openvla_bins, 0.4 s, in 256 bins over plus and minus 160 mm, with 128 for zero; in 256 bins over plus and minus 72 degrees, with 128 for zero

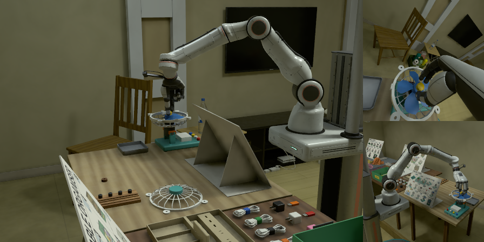R -63 -56 1905, 2 95 30, 7 -30 95, 37, tips 21 37 177, 34 96 178, 9 96 178, -14 57 94, -30 55 85. Base. Camera 631, -1 -97 -26

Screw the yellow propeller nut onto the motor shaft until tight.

128 130 128 128 67 111 70 128 128 128 128 128 128 128 128 128 128 128 128 128 128 128 128 128 128
